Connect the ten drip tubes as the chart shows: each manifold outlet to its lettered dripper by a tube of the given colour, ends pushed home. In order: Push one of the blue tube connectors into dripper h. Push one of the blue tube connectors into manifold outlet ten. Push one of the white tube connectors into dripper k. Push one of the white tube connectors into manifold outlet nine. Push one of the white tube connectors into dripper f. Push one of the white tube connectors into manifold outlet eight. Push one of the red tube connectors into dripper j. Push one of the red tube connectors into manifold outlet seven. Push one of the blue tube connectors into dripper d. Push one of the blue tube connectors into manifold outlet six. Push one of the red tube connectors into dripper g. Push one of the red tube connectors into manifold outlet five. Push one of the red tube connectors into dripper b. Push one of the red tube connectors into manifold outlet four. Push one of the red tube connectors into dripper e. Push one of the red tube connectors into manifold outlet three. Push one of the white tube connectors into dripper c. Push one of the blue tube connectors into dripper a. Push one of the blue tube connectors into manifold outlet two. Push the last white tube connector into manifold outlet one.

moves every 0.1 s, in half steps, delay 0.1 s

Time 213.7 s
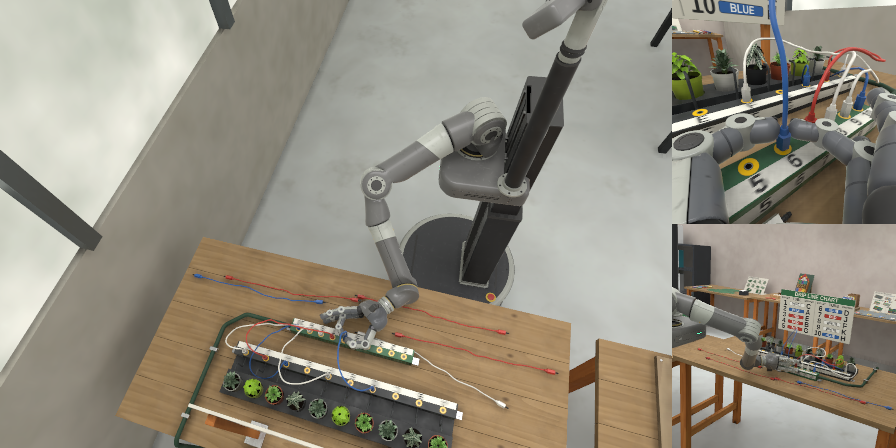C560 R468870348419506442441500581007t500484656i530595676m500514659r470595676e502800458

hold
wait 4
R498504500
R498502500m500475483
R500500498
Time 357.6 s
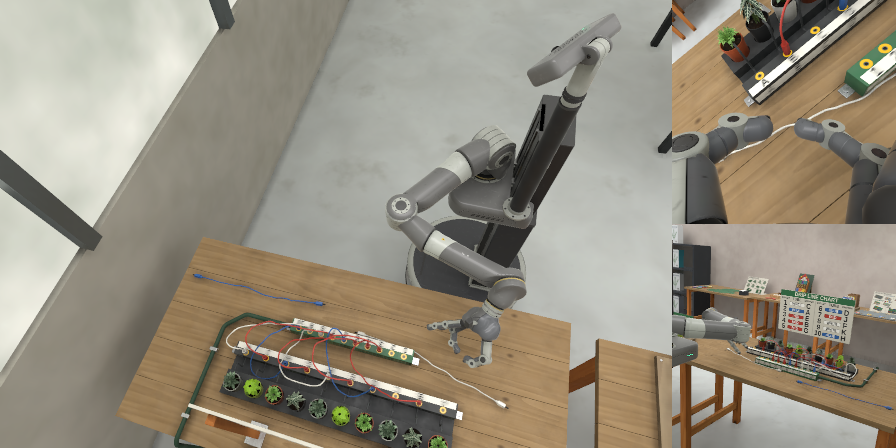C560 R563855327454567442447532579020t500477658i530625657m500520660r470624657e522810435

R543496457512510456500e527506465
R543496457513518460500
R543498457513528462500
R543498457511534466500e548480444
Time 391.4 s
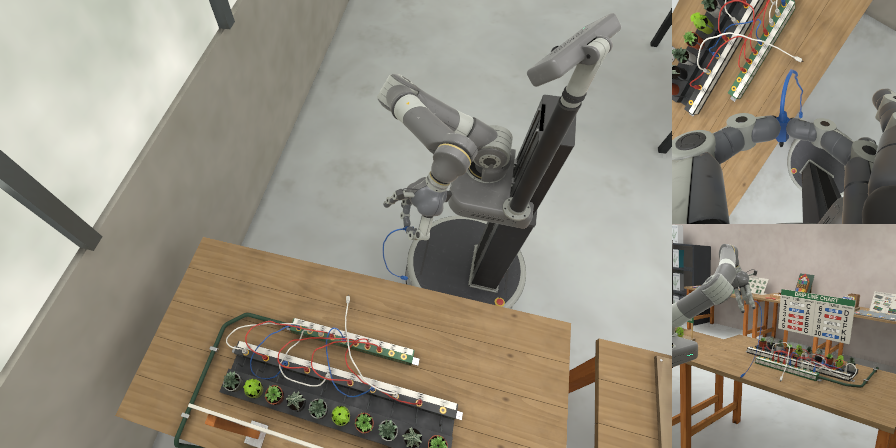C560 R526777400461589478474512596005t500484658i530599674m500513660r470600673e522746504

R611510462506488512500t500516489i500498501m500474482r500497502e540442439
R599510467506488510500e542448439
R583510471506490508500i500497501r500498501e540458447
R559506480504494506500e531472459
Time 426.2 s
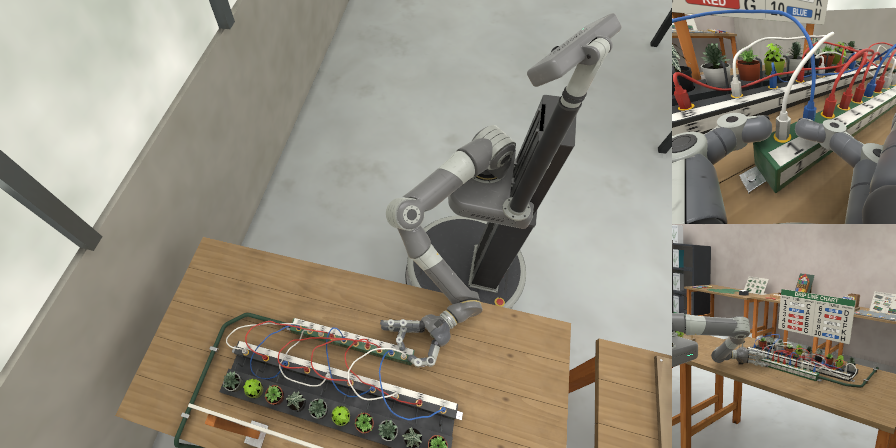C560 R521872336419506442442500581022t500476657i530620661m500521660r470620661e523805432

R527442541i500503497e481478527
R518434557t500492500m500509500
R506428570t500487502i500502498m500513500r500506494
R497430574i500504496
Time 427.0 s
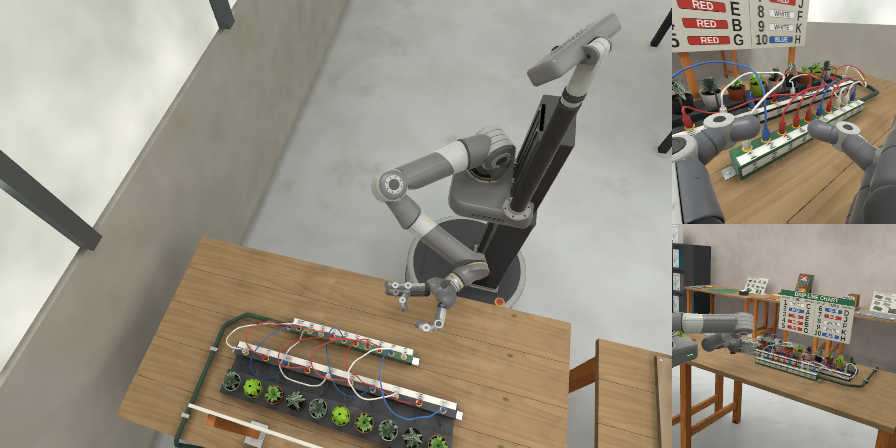C560 R524847361419507441441500581047t500464659i530622660m500534660r470619662e512793454

R496494508r500503497
R498500502i500504496
Rr500503497
Ri500503497r500503497
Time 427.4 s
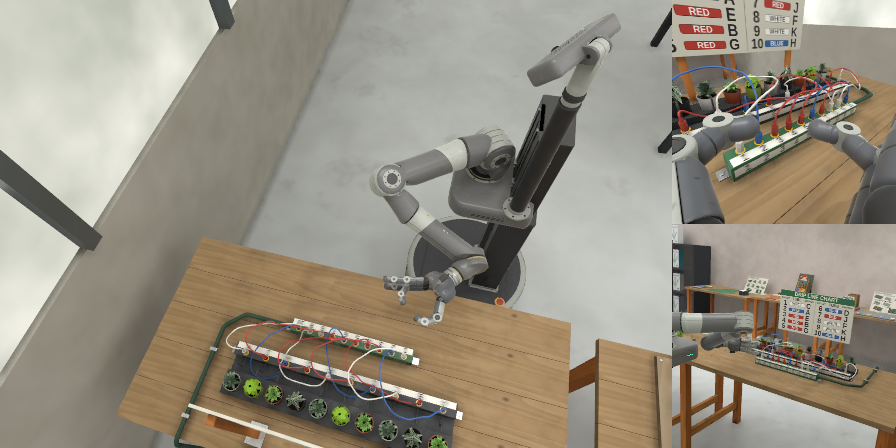C560 R524846363419506442442500581047t500464658i530621660m500534660r470617663e511792455

hold
Rr500505496
Ri500503497
hold
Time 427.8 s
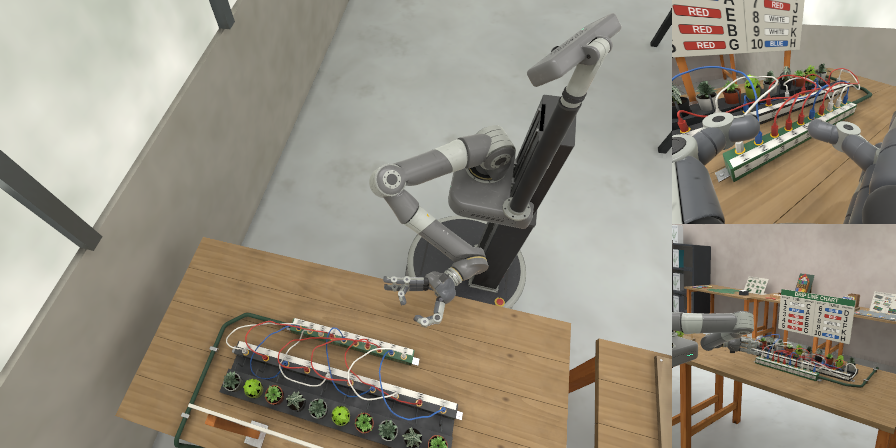C560 R524846363419506442442500581047t500464658i530620661m500534660r470619662e511793455

Ri500503497r500505496
Ri500503497r500504496
Ri500503497
Ri500503497r500504496
Ri500503497r500503497
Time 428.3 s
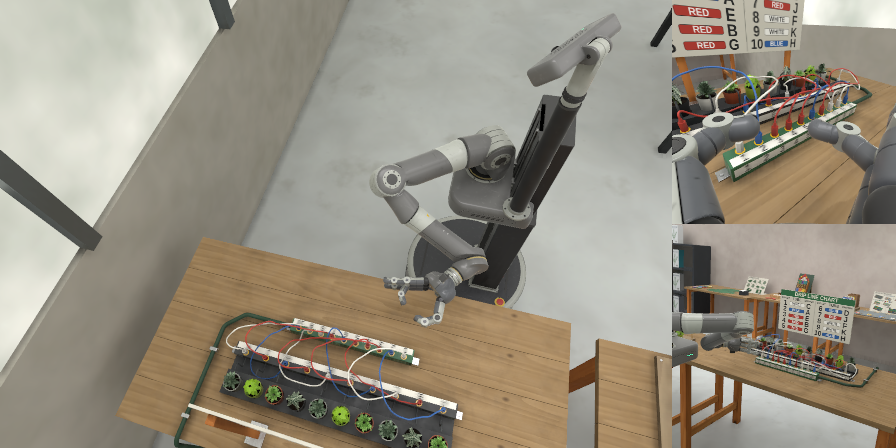C560 R524846363419506442442500581047t500464658i530618663m500534660r470620661e511793455

hold
hold
Rr500503497
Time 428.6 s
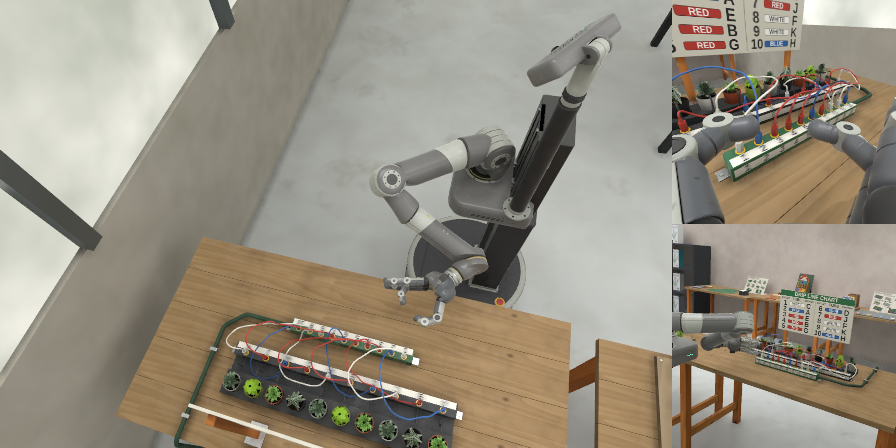C560 R524846363419506442442500581047t500464658i530616665m500534660r470620661e511793455

Ri500506495
Rr500503497
Rr500503497
Ri500505496r500503497
Ri500505496r500503497
Ri500505496
Ri500504496r500505496
Rr500506495
Rr500505496
Rr500505496
Rr500505496
Rr500505496
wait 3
Rr500502498
done
